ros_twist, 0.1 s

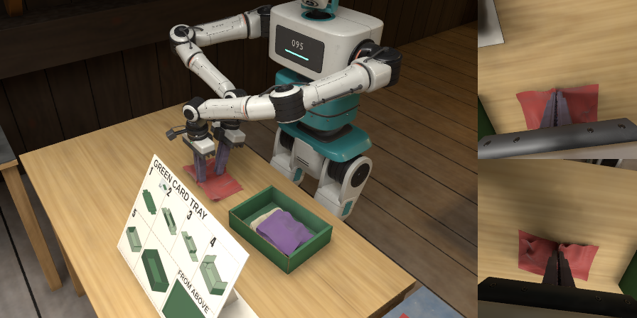R 400 -76 29, 27 -2 -96, 6 100 0, 4. L 468 -81 28, -1 1 -100, -6 -100 -1, 3. Base. Camera 1053 871 920, -50 -64 -59, -79 62 0

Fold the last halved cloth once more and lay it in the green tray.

right_twist: {linear: {x: -0.006, y: 0.012, z: 0.141}, angular: {x: 0.00, y: 0.00, z: 0.00}}
right_gripper: {position: 0.004}
left_twist: {linear: {x: -0.003, y: 0.011, z: 0.140}, angular: {x: 0.00, y: 0.00, z: 0.00}}
left_gripper: {position: 0.004}
cmd_vel: {linear: {x: 0.000, y: 0.000}, angular: {z: 0.00}}
